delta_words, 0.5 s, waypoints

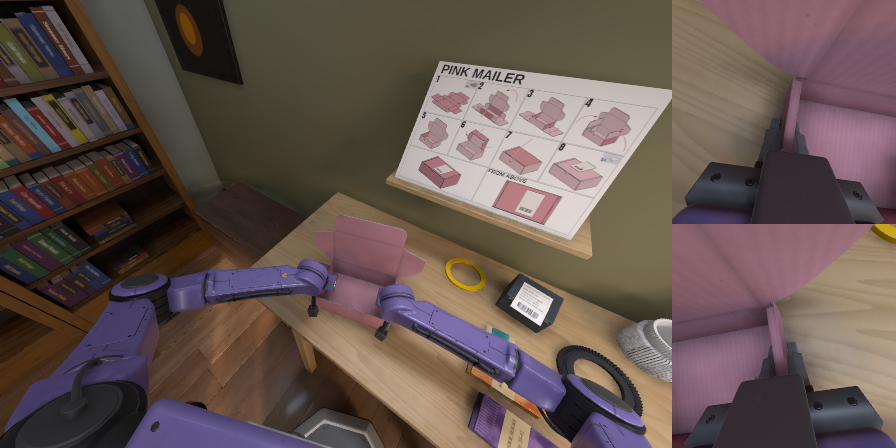R 177 682 341, 17 86 48, 94 0 -34, 14. L -31 682 412, 17 86 49, 94 0 -33, 13. Base. Camera 706, 0 71 70, 100 0 0

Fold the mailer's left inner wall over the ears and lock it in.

R right 1 down 1 away 3 tipaway 1 open 12 L right 1 down 2 away 5 tipaway 0 open 13 B500500500
